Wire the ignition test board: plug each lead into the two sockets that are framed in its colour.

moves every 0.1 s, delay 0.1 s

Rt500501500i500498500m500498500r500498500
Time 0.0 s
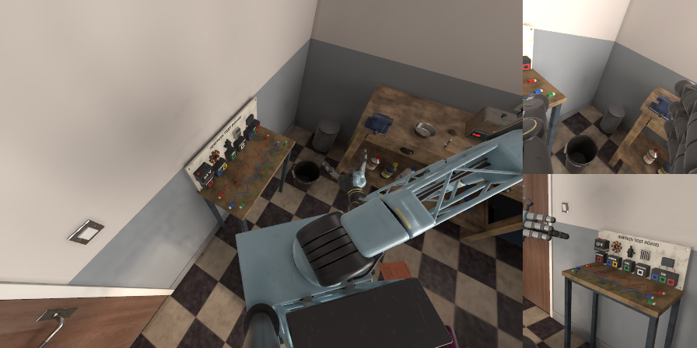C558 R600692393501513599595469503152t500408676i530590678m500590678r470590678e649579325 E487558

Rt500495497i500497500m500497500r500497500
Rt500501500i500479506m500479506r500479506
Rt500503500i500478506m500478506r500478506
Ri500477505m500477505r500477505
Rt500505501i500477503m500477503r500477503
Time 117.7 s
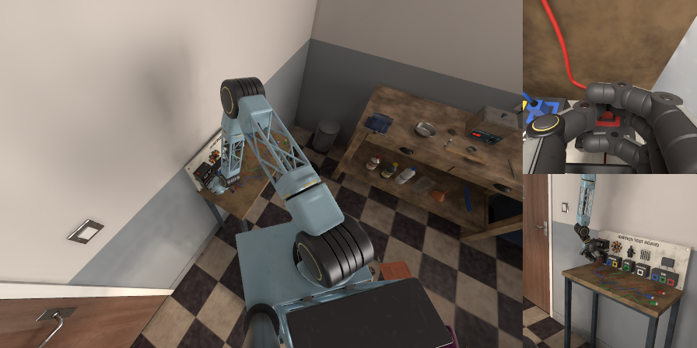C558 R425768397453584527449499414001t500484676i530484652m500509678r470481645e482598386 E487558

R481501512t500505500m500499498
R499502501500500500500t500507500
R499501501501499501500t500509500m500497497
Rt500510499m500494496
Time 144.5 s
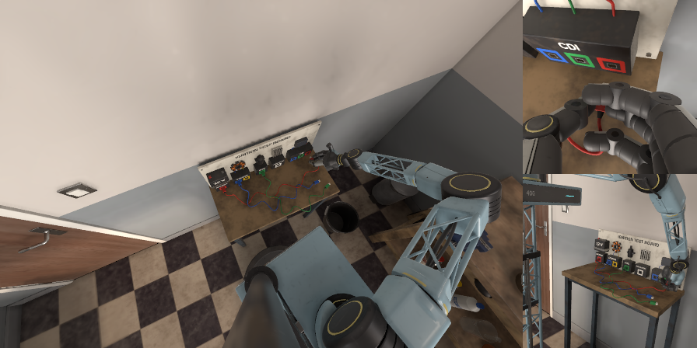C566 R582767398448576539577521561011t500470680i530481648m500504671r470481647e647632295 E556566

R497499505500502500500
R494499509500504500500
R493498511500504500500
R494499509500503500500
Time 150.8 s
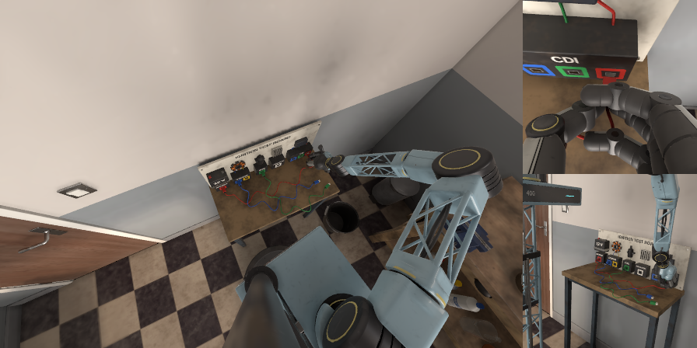C566 R578767399473579555590501543002t500483677i530481645m500509677r470481647e636618307 E556566

Rt500509498m500498499
Rt500511497m500497498
Rt500513495m500495497
Rt500513494m500492495
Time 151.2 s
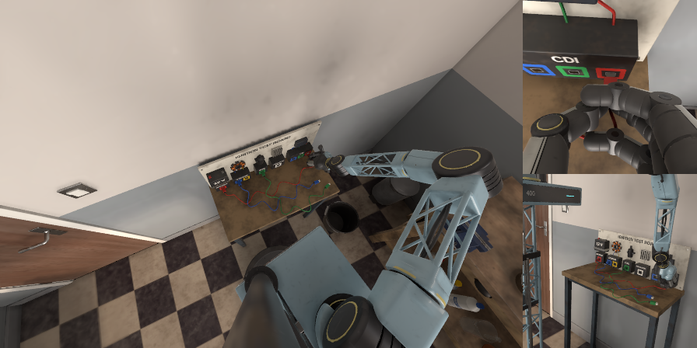C566 R578767399473579555590501543001t500487677i530481645m500512678r470481647e636618307 E556566

Rt500512494m500488495
Rt500510493m500485494
hold
hold
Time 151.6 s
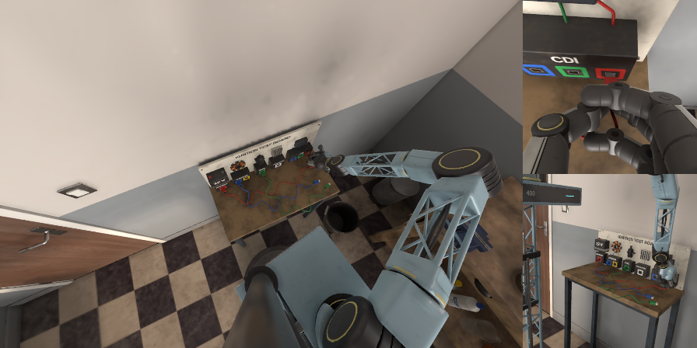C566 R578767399473579555590501543001t500488676i530481645m500512677r470481647e635618307 E556566

R499499501
R498499503
R497499504t500501501m500497500
R496500506m500495501
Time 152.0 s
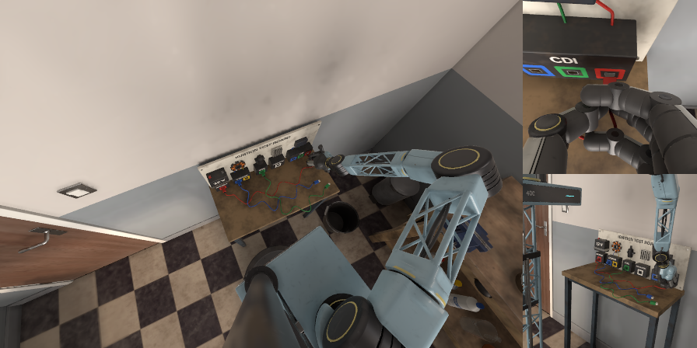C566 R578767400473579555591501542001t500487675i530481645m500510676r470481647e635618308 E556566

R496500507t500502502m500493501
R495499509t500504501m500491500
R495499509t500506500m500489497
R495499511501500499500t500508498m500489495
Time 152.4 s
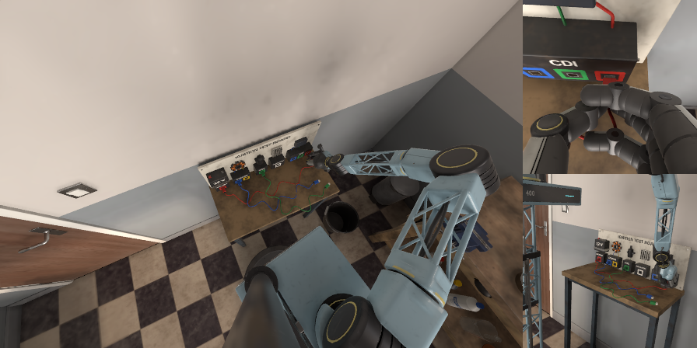C566 R577767401473579555590501543001t500485678i530481645m500510679r470481647e634618309 E556566

R495501511
R494501512
R494501514
R493501516t500502497m500496496
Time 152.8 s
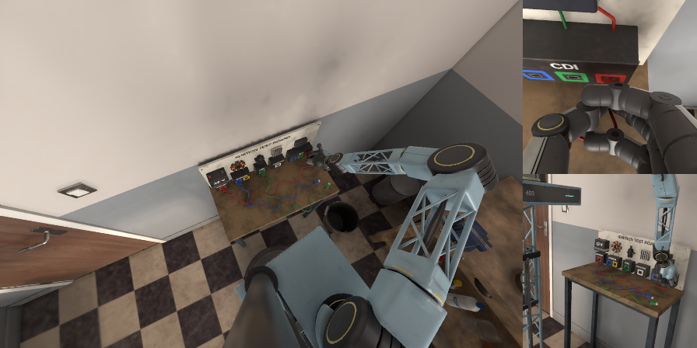C565 R576767402474579555590500543001t500486677i530481645m500511679r470481647e632617311 E556566

R493501518t500502495m500497496
R492501519t500503495m500496496
R492501520t500504496m500492496
R500500501500500500500t500507499m500490498
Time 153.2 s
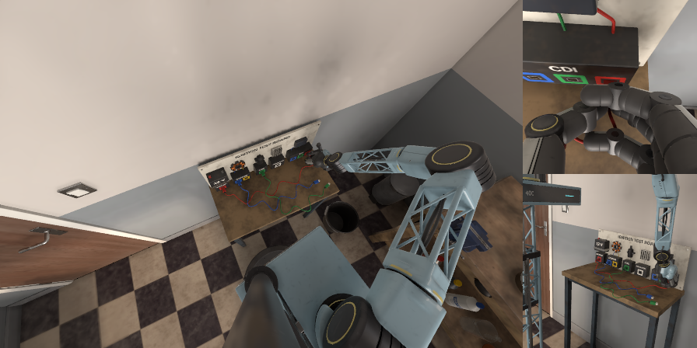C565 R576767403474580554590500543002t500485673i530481645m500511675r470481647e631617312 E556566

R500500500501500500500t500509501m500491501
Rt500503503m500497502
Rt500505503m500495501
R498501504t500505502m500492499
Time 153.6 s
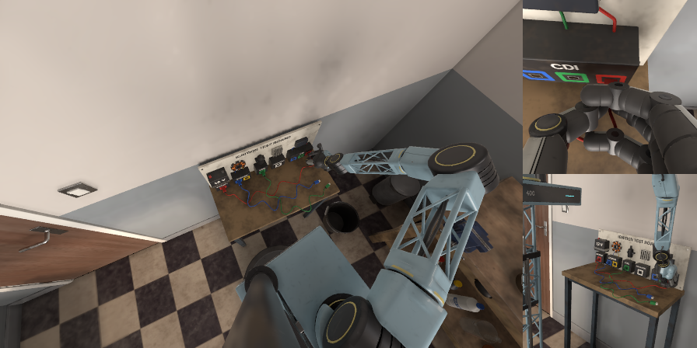C565 R577767402474579555590500543002t500486676i530481645m500511678r470481647e633617310 E556566

R499501504t500506501m500489497
Rt500507499m500486494
R500502503501500500500t500507496
R501502501502500501500
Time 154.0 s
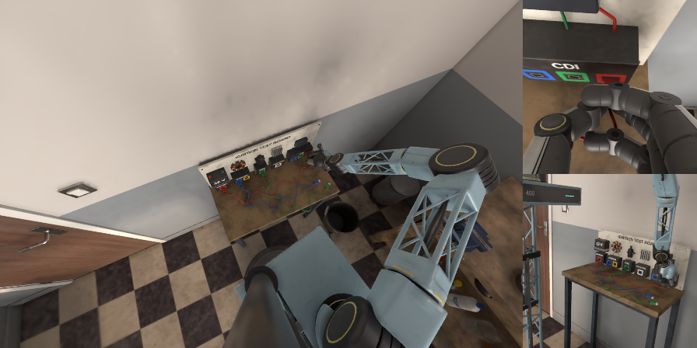C565 R577767401474579555590500543001t500487679i530481645m500511679r470481647e633617310 E556566

hold
hold
hold
Rt500482500m500506500
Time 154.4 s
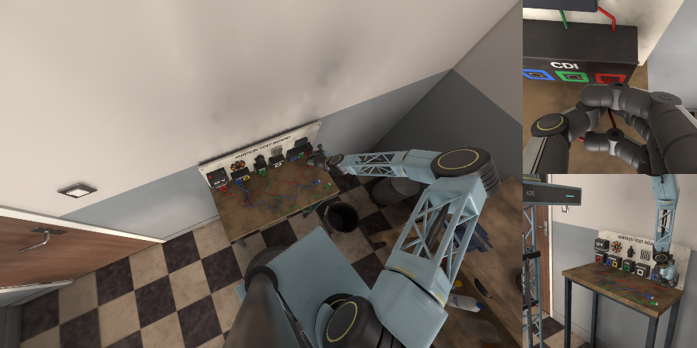C566 R577767401473578556590500543001t500485678i530481645m500510679r470481647e635619308 E556566

Rt500485498m500510500
R499501500t500488496m500510500
Rt500487498m500506500
Rt500495500m500499500
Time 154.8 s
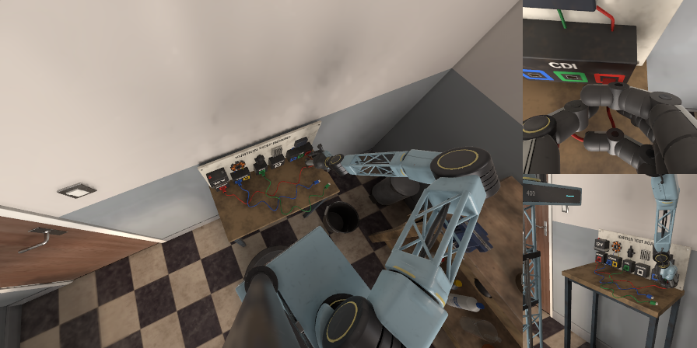C566 R577767401473578556590500543022t500473675i530481645m500518678r470481647e635619308 E556566

Rt500498501m500496500
Rt500502501
Rt500503500
hold
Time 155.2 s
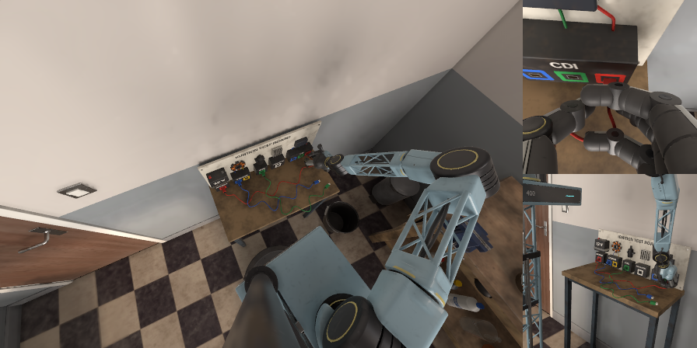C566 R577767401473578556590500543022t500470676i530481645m500515678r470481647e635619308 E556566

R499500500
R500500500t500501500
hold
R501499499
R501496498
R502493495500501500500
R506487487500503500500
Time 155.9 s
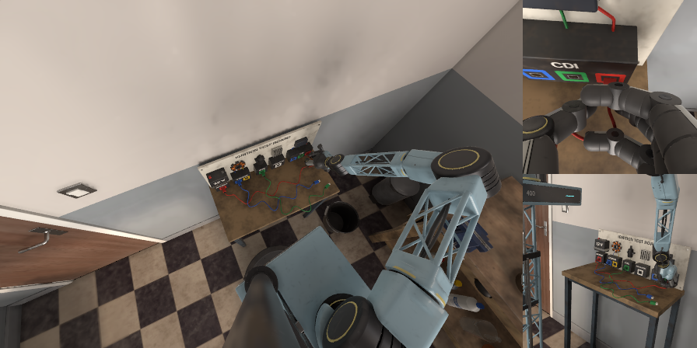C566 R577766400473578556590500543020t500471676i530481645m500515678r470481647e635618307 E556566

R510482479500505501500
R513479470501511502500
R513480464501517502500
R511486462501522501500
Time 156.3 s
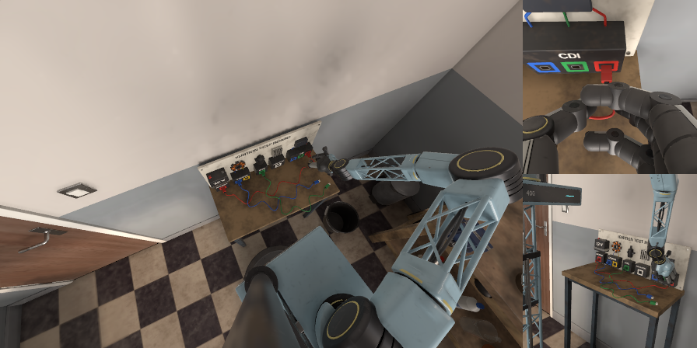C566 R582759391479577560595502532020t500471676i530480645m500515678r470481647e640611303 E556566

R509492463501526499500
R507498465501529499500
R507500467501530499500
R507502467502529502500
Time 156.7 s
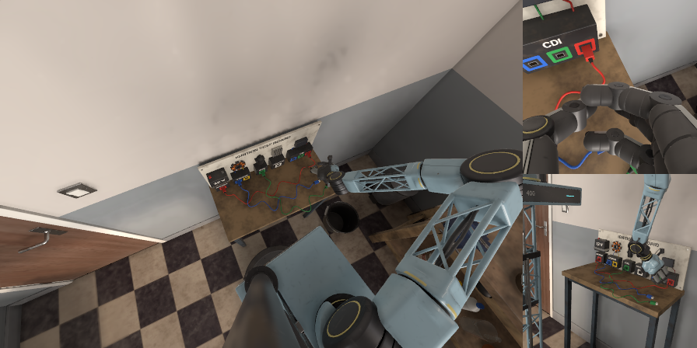C566 R586756377501576565600502496020t500471676i530480645m500515678r470481647e643608299 E556566

R507503465503527505500
R509504462504524510500
R509505460506521514500
R510510460506518513500
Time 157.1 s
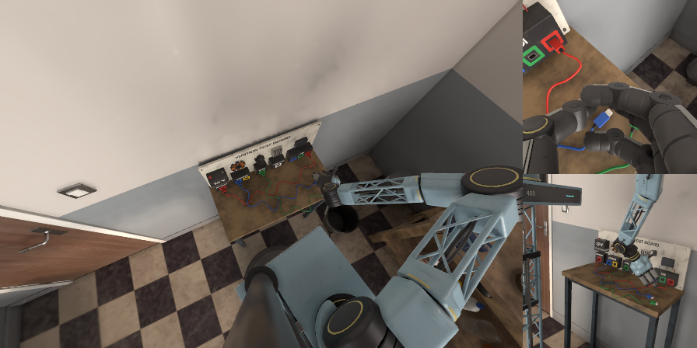C566 R590757362517575564591512461020t500471676i530480645m500515678r470481647e649617293 E556566

R509515461505514511500
R507520466503510507500
R506521471502506504500
R505517479501504502500
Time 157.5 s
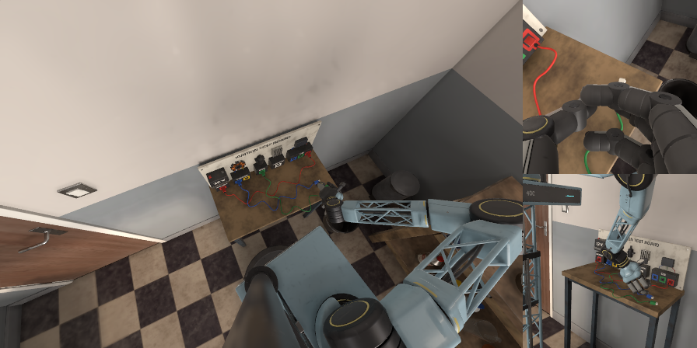C566 R593763347519574565580527447020t500471676i530480645m500515678r470481647e660632276 E556566

R504510487
R502505494
R501502498
hold
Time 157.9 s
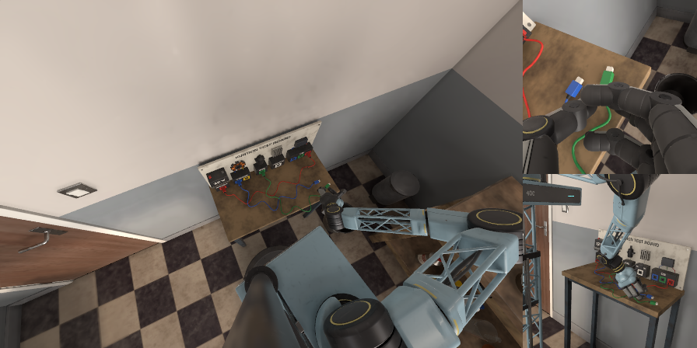C566 R595767343519573565579528445020t500471676i530480645m500515678r470481647e662638271 E556566

hold
Rt500486500i500506509m500489496r500496492
Rt500474500i500513512m500484493r500492489
Ri500513512m500486493r500493489
Ri500510510m500491494r500496491
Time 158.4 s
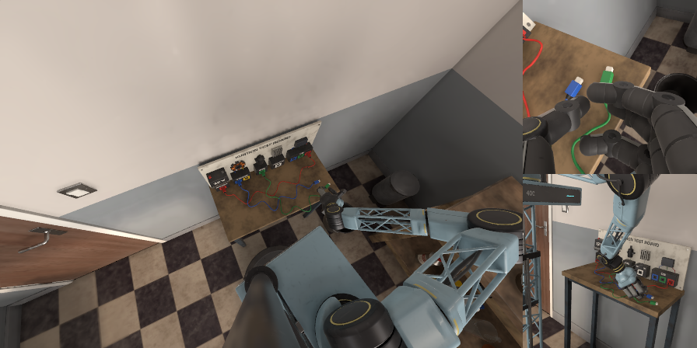C566 R595767343519574565579528445023t500457676i530488654m500504674r470476640e662638271 E556566

Ri500506507m500494495r500498493
R499500500i500505506m500496496r500499493
Ri500505506r500500493
Ri500504506r500500494
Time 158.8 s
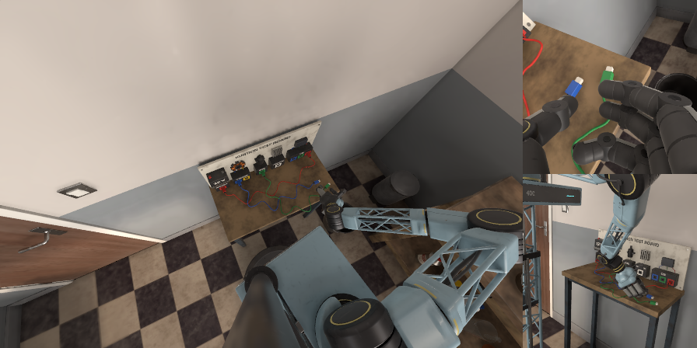C566 R595767343519574565579528445027t500446676i530497663m500496668r470473630e662638271 E556566

Ri500504505r500501494
Ri500504505r500501494
Ri500505505r500501494
Ri500505505
Ri500505505
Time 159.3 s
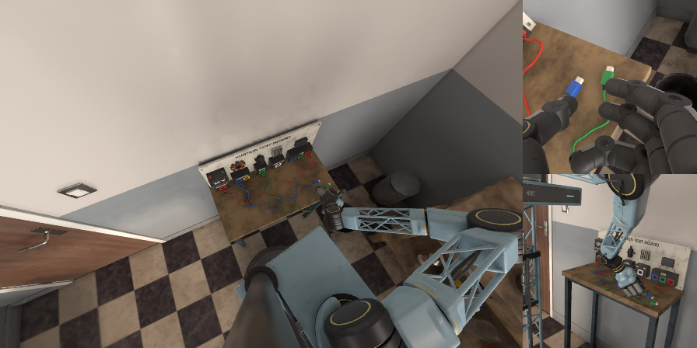C566 R594767343519574565579528445027t500446676i530504673m500496667r470475620e662638271 E556566

Ri500505504r500500499
R502501502i500505504
R505502505
R510505511
R515508517
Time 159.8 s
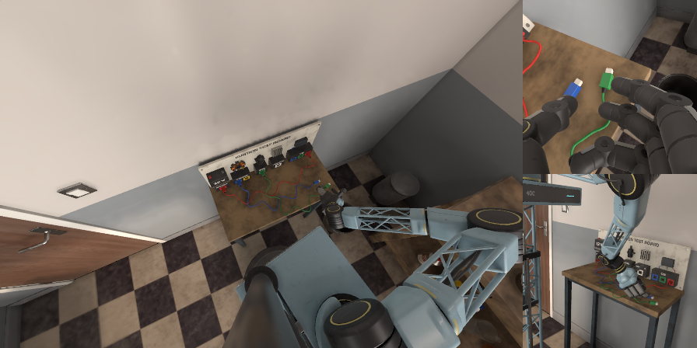C566 R596767344519574565579528445027t500446676i530510678m500496667r470475619e662638271 E556566

R517512519500499500500
R516514518
R512515513
R507516507
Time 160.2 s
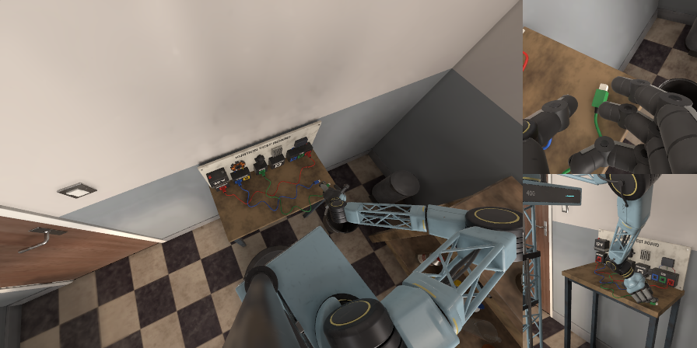C566 R602773352519574565579528446027t500446676i530510678m500496667r470475619e662638272 E556566

R502514502
R500509500
R500504500
hold
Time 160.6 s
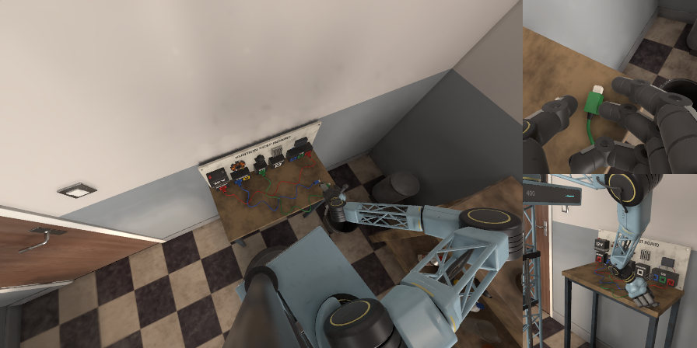C566 R603777353519574565579528446027t500446676i530510678m500496667r470475619e661642272 E556566

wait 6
R499501500
R499502500
R500503500
R500504500
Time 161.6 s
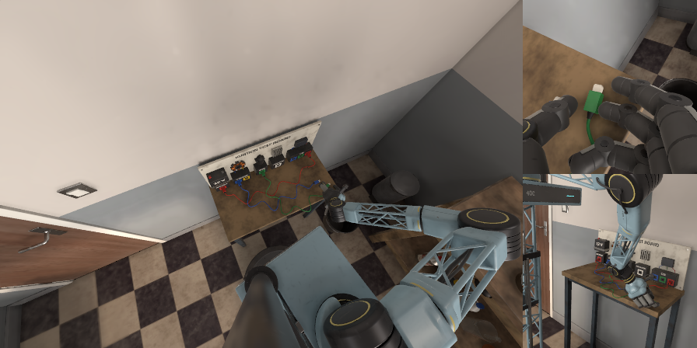C566 R603778353519574565579528446027t500446676i530510678m500496667r470475619e661643272 E556566

R500504500
R499505500
R500499500m500502501
Rm500504503
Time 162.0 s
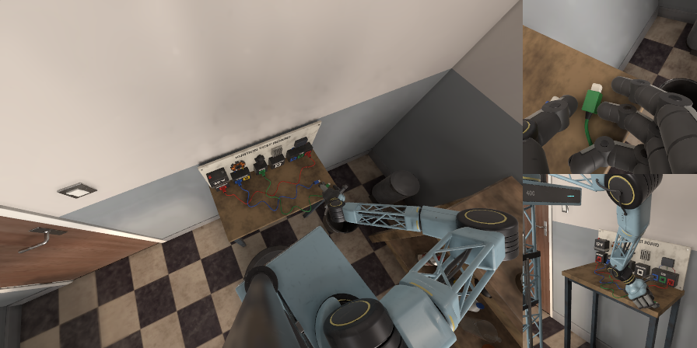C566 R603779353519573565579528446025t500446676i530510678m500494666r470475619e661644273 E556566

Rm500504503
Rm500501501
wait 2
Rt500520500m500500499
Rt500522502
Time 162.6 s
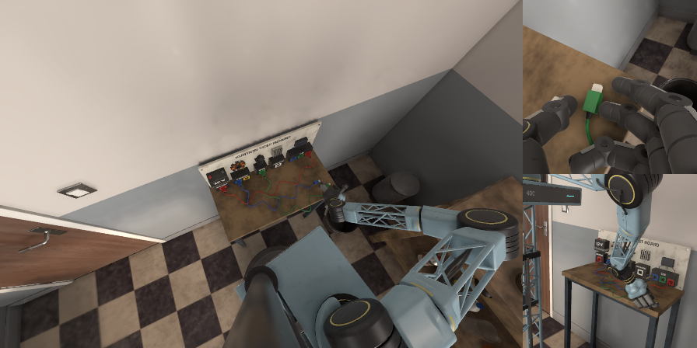C566 R603779353519574565579528446027t500446676i530510678m500496667r470475619e661643272 E556566

Rt500522501m500499499
Rt500521500
Rt500522499m500498500
Rt500523498m500495499
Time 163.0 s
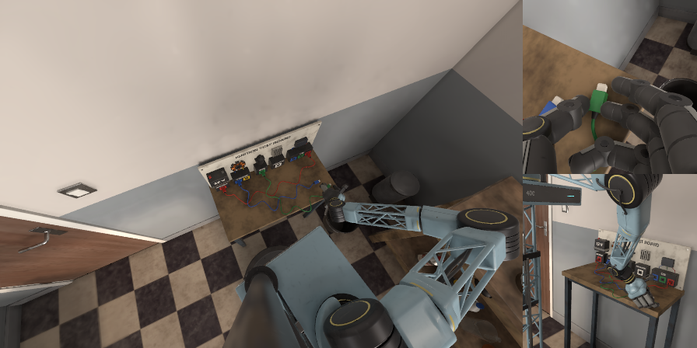C566 R603778353519573565579528446012t500464678i530510678m500499668r470475619e661643272 E556566

R501502499m500491497
Rm500487495
Rm500486493
Rm500484491
hold
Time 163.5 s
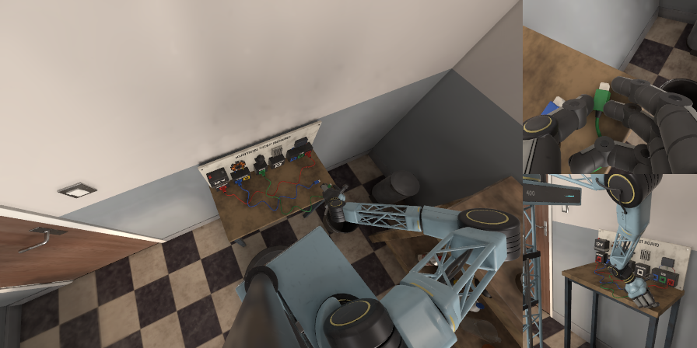C566 R603778353519573565579528446011t500467680i530510678m500502670r470475619e661643272 E556566

hold
R500501500
R500497500499499500500
R500489501499498500500
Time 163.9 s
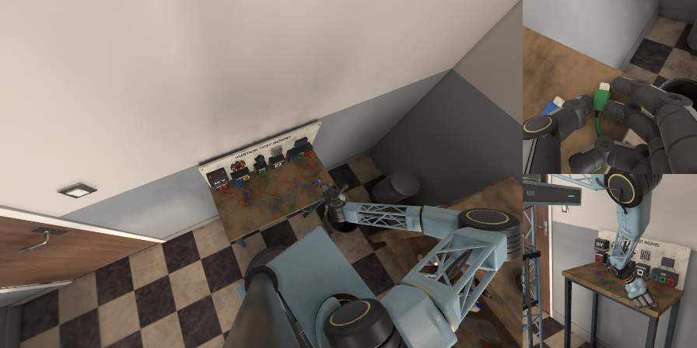C566 R603778353519573565579528446011t500468680i530510678m500502670r470475619e661643272 E556566

R499481502500495500500
R494475506500490499500
R489476511499485498500
R482480519498479498500
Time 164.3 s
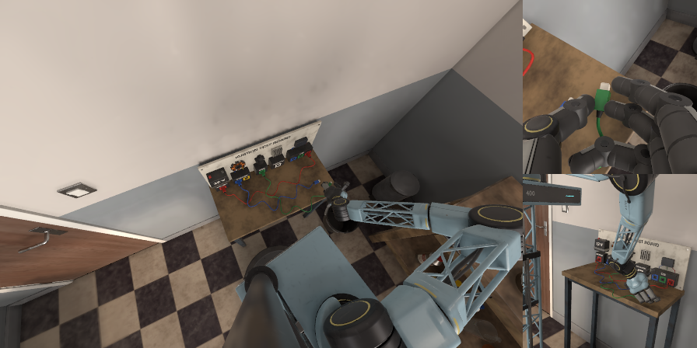C566 R601770355513574566584527454011t500469680i530510678m500503671r470475619e662635273 E556566

R478486525498475498500
R475489528498472498500
R473490529498470498500
R472490530498470497500
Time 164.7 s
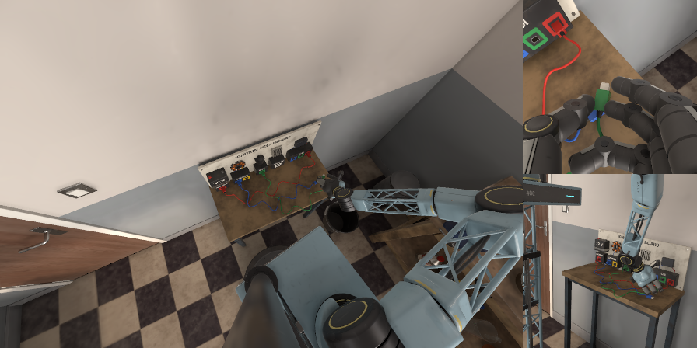C566 R591764364492575565596523485011t500469680i530510678m500503671r470475619e657622282 E556566

R472491530498470497500
R472493530498471498500
R474495530498473498500
R477500530498476498500
